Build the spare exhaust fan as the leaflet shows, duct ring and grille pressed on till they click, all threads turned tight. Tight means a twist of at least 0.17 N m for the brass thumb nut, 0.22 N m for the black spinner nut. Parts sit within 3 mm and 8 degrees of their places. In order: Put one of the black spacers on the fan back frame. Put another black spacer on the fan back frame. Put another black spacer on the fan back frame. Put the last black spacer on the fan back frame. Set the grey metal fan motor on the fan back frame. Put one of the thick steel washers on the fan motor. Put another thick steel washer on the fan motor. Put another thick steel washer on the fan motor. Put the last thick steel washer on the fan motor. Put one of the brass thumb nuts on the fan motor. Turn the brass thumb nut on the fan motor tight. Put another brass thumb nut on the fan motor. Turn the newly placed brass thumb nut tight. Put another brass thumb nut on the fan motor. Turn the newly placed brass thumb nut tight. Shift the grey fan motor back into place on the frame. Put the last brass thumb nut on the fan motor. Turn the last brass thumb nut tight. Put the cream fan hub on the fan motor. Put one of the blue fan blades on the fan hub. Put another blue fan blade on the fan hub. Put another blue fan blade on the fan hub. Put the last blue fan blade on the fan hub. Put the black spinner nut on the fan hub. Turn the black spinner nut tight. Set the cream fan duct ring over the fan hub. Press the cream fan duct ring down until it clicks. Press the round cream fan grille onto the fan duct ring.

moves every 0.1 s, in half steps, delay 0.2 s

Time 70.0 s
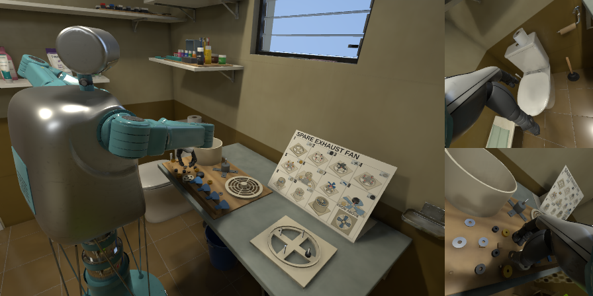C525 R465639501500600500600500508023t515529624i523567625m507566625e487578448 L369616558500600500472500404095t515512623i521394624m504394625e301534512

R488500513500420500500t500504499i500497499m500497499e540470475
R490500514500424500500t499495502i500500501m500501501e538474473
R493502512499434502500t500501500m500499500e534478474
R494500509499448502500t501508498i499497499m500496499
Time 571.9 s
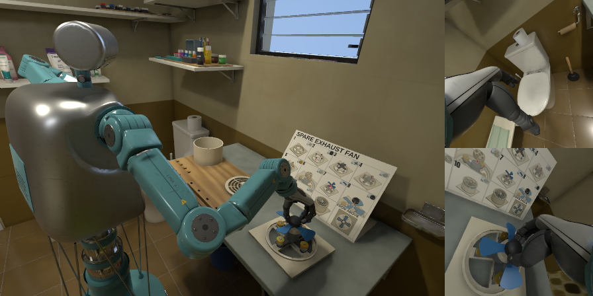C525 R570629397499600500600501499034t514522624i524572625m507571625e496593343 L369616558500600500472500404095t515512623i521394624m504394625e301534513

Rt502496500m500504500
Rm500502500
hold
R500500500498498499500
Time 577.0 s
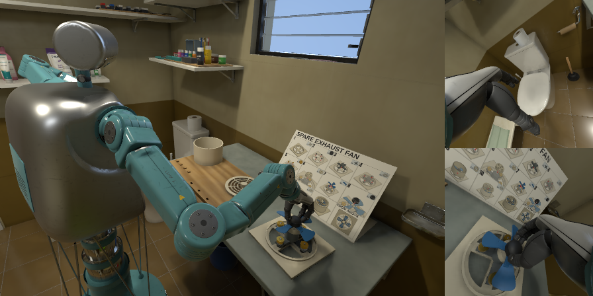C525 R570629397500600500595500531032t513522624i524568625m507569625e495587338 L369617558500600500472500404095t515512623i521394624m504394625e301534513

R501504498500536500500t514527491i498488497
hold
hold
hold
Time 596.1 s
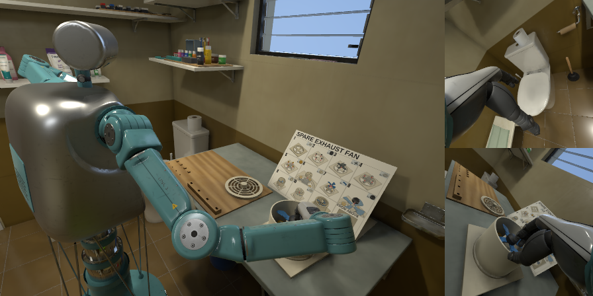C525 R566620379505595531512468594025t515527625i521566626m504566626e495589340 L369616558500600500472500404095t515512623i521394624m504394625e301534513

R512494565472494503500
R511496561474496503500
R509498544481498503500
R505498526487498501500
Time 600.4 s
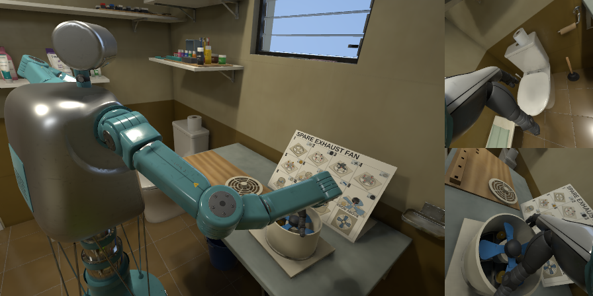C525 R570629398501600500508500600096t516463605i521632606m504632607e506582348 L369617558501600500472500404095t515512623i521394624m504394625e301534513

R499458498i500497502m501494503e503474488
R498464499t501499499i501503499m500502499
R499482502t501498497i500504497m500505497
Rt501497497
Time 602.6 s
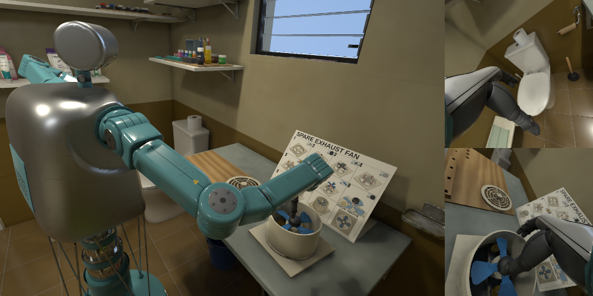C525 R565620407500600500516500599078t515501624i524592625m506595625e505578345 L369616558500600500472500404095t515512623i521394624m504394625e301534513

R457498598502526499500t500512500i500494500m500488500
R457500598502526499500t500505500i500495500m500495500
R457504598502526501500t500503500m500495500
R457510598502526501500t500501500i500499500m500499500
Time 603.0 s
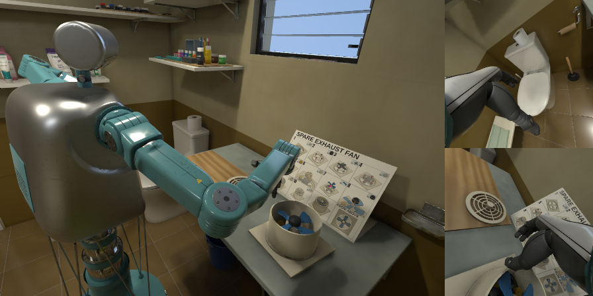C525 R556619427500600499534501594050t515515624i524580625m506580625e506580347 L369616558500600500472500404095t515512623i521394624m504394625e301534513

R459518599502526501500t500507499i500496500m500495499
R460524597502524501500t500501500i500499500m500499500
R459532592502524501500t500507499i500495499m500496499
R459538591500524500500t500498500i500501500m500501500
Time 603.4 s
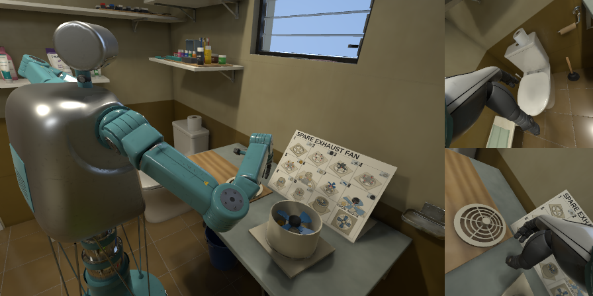C525 R547622448500600499551501586042t515519624i524576625m506576625e509589360 L369616558500600500472500404095t515512623i521394624m504394625e301534513

R462544587501522498500
R464546581501520498500
R471540561500516500500
R481528540500512500500
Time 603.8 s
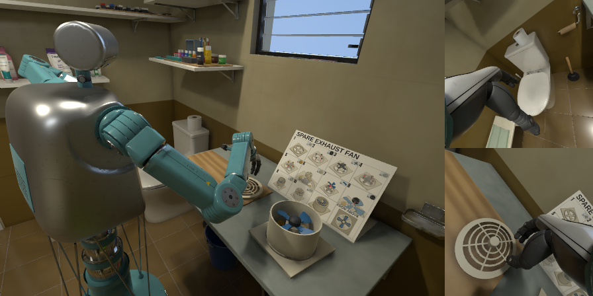C525 R539630466500600500565500576043t515519624i524576625m506576625e507599377 L369616558500600500472500404095t515512623i521394624m504394625e301534513

R492514521
hold
hold
hold
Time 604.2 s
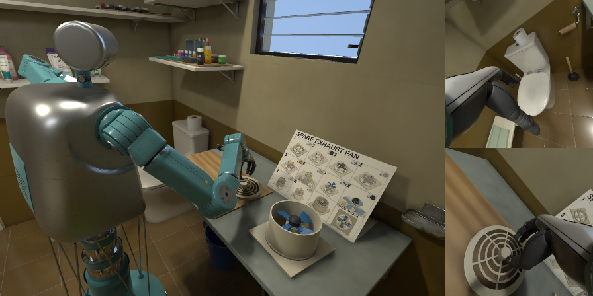C525 R535635474500600500570500571044t515518624i524576625m506577625e504604387 L369616558500600500472500404095t515512623i521394624m504394625e301534513

R501514498
R501528498
R499540498
R499542498t500502500i500497500m500498500
R501538498t500505500i500495500m500496500
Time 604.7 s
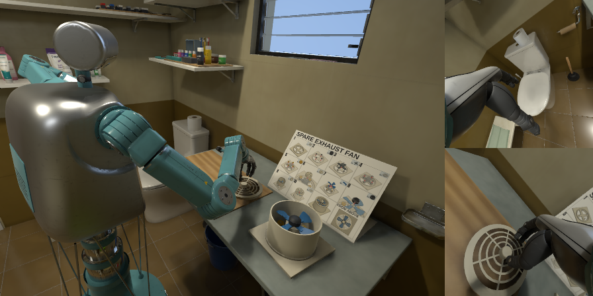C525 R535638474500600500570500571044t515518624i524576625m506577625e503605387 L369616558500600500472500404095t515512623i521394624m504394625e301534513

R500530500
R500518500i500495500m500496500
Rt500503500i500495500m500496500
Ri500495500m500496500
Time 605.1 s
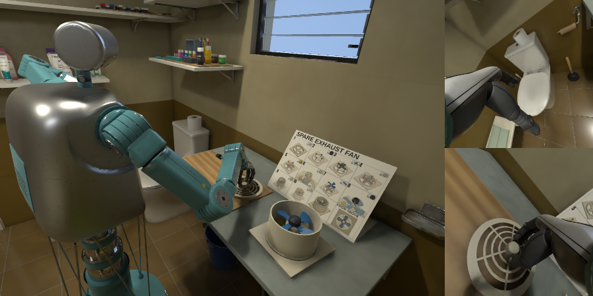C525 R535646473500600500570500571036t515521624i524572625m506573625e501607386 L369616558500600500472500404095t515512623i521394624m504394625e301534513

Rt500503500i500495500m500496500
Rt500503500i500495500m500496500
Rt500503500i500495500m500496500
Rt500499501i500501500m500496501
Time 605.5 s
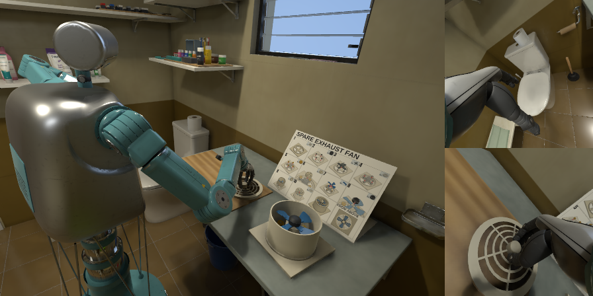C525 R535647473500600500570500571028t515524624i524566625m506569625e501608386 L369616558500600500472500404095t515512623i521394624m504394625e301534513

Rt500498500i500501499m500496500
Rm500495500
R500492500t500507499i500496499m500498499
R500476500t501517496i499492498m500494497
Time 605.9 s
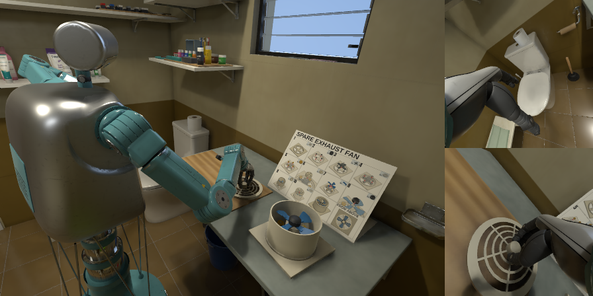C525 R535647473500600500570500571026t515524625i524565625m506564626e501608386 L369616558500600500472500404095t515512623i521394624m504394625e301534513

R506452487t501518496
R516428465t501518495i499491498m500492496
R526416441t502520494i498490497m500490496
R535414422t502523492i498488496m500489495
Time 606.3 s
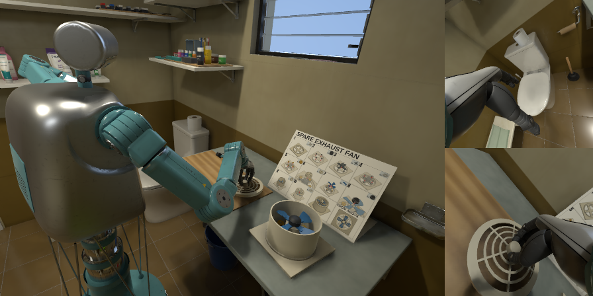C525 R536642472500600500570500571022t515526624i524564625m506563625e502606385 L369617558500600500472500404095t515512623i521394624m504394625e301534513

R541422408t503526491i498487496m499488495
R546434396t503529490i498485495m499486494
R548452389t504530489
R549468385
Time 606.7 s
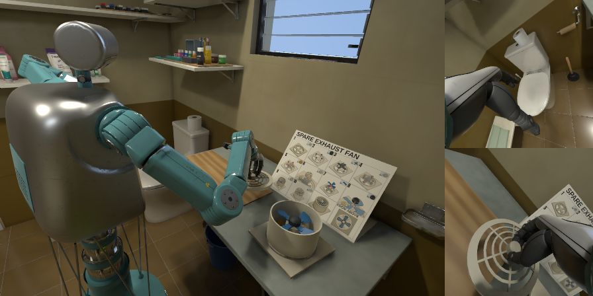C525 R543625457500600500570500571021t515527624i524563625m506563625e507598372 L369616558500600500472500404095t515512623i521394624m504394625e301534513

R552480383
R552486381
R552494381e468458425
R552500381e462494448
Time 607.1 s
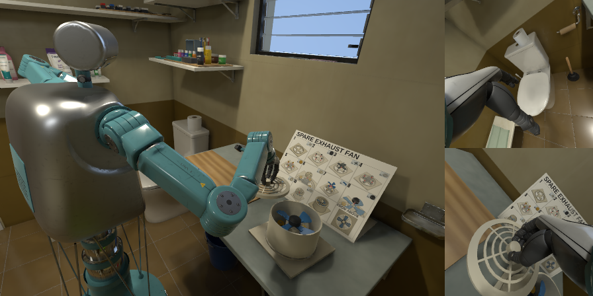C525 R553617433500600500570500571020t515528624i525563625m506563625e507585352 L369616558501600500472500404095t515512623i521394624m504394625e301534513

R550504389
R541506408i497484494
R531506432
R518506455
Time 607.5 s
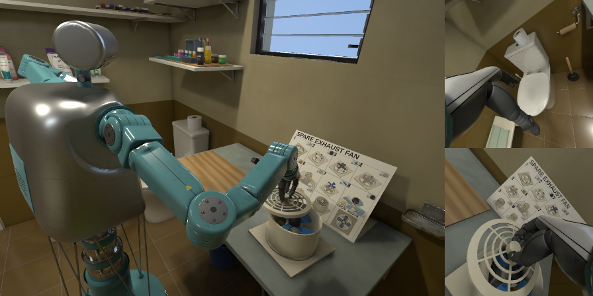C525 R564616409500600501570500572020t515528624i525563625m506563625e500581340 L369616558501600500472500404095t515512623i521394624m504394625e301534513

R511502474
R506502487
R503500495
hold
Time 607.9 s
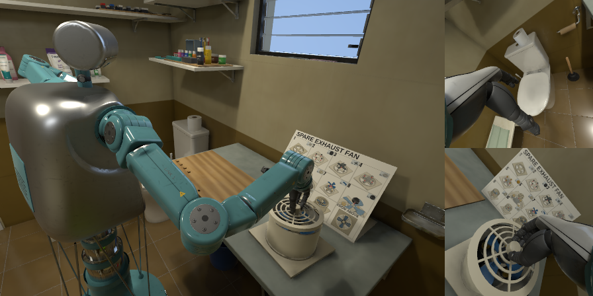C525 R569618399500600500570500572020t515528624i525563625m506563625e497583338 L369616558500600500472500404095t515512623i521394624m504394625e301534513

R500500500
hold
hold
R501502498504500501500
R501506496508500502500
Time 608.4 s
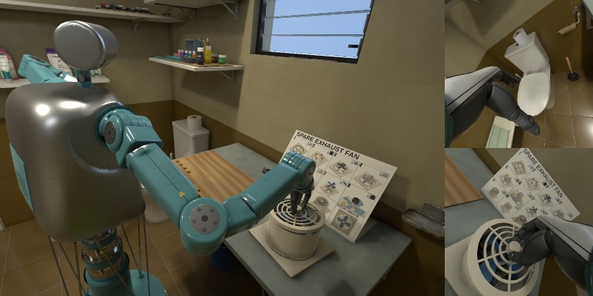C525 R569618398500600500570500571020t515528624i525563625m506563625e497583338 L369616558500600500472500404095t515512623i521394624m504394625e301534513

R503510497509500505500
R503512497509500505500
R502514499
R500514500
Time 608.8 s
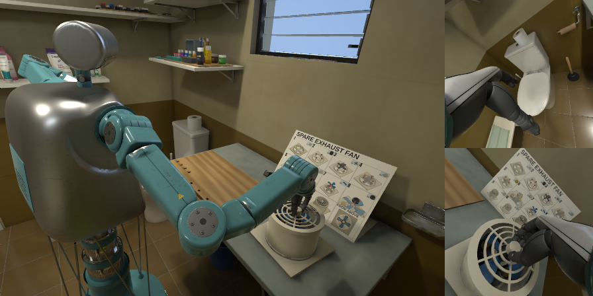C525 R570619398498600505570498571020t515528624i525563625m506563625e497585338 L369616558500600500472500404095t515512623i521394624m504394625e301534513

hold
hold
R500502500
hold
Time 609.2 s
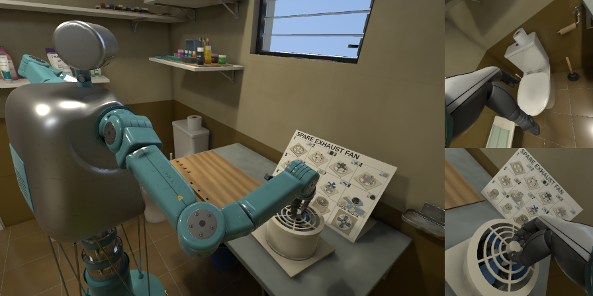C525 R570621397497600506570497571020t515528624i525563625m506563625e496586339 L369616558500600500472500404095t515512623i521394624m504394625e301534513

hold
R500506500t505530489i496483494
R500512500
R500520500
R501526498
R501532498
R501536498t503531488i497486495
hold
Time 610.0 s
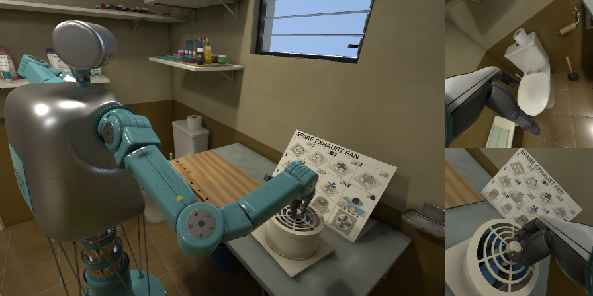C525 R570622398498600507570496571020t515527624i524563625m506562625e496586339 L369616558501600500472500404095t515512623i521394624m504394625e301534513

hold
R501528498
R501520498
R501510498
R501502498
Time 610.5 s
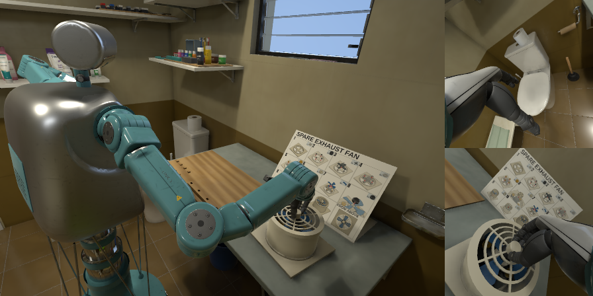C525 R570622398498600507570496571020t515527624i523563625m506562624e496587339 L369617558501600500472500404095t515512623i521394624m504394625e301534513

R501498498
R501496498
hold
R500496500
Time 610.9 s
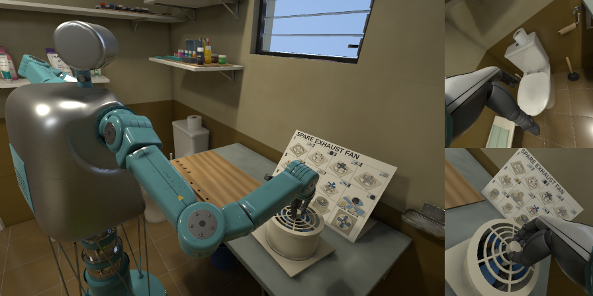C525 R570622398497600506570498571021t515527624i524563625m506563625e496586339 L369617558500600500472500404095t515512623i521394624m504394625e301534513

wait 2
R501498498t502516496i499492498m500493497
R501500498t500499500i500499500m500499500
Ri500501500m500501500
R500498500i499500500
R500488500i499500500
R498472499t500499500i500501500m500501500
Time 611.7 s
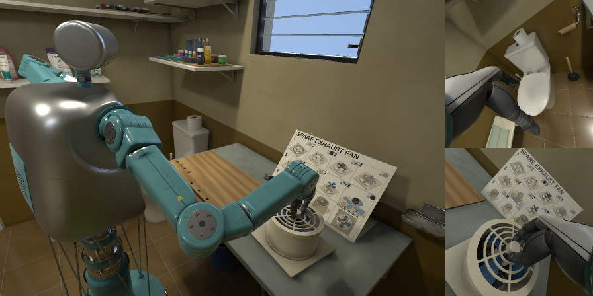C525 R570621397497600506570497571024t515525624i524565626m506564626e496586339 L369616558500600500472500404095t515512623i521394624m504394625e301534513

R489454501t500494500i500507500m500508500
R479442503t500489500i500513500m500514500
R455440505t500485500i500516500m500517500
R434444507t500483500i500517500m500517500
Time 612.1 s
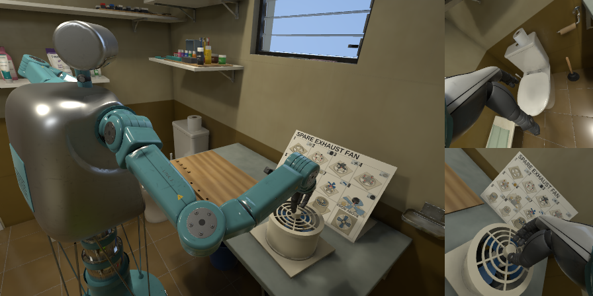C525 R568614398497600506570497571032t515522624i524570626m506569625e496585338 L369616558500600500472500404095t515512623i521394624m504394625e301534513

R426450507t500488500m500512500
R428454508
R445466506
R464480505
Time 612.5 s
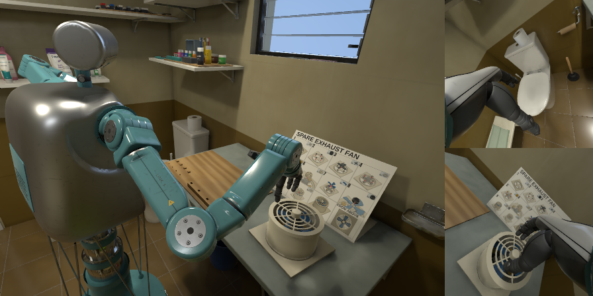C525 R555603399498600506570497571068t515505624i524588626m506588626e493586335 L369616558500600500472500404095t515512623i521394624m504394625e301534513

R482490504
hold
hold
hold
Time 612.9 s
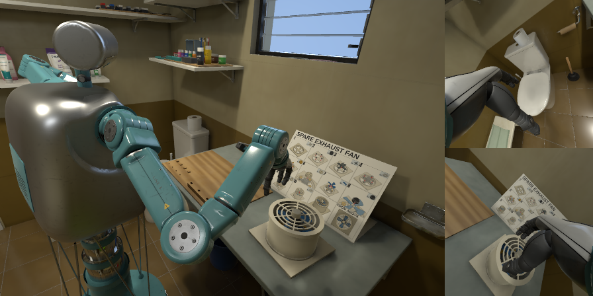C525 R548599400497600506570497571070t515504624i524589626m506589625e490588334 L369616558500600500472500404095t515512623i521394624m504394625e301534513

hold
hold
hold
hold
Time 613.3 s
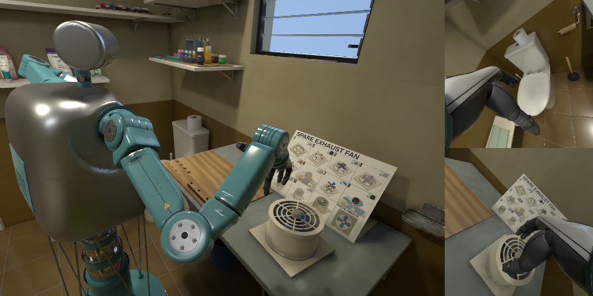C525 R548599400497600506570498571070t515504624i524589626m506589625e491587334 L369616558500600500472500404095t515512623i521394624m504394625e301534513

hold
hold
hold
hold
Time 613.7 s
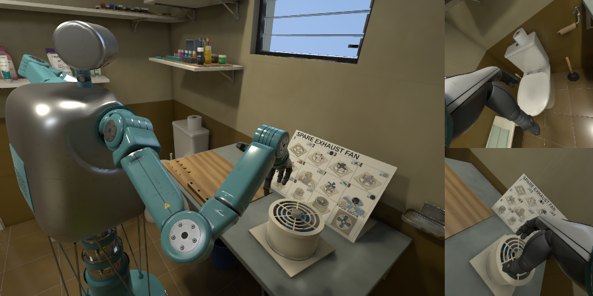C525 R548599400497600506570498571070t515504624i524589626m506589625e491587334 L369616558500600500472500404095t515512623i521394624m504394625e301534513

done
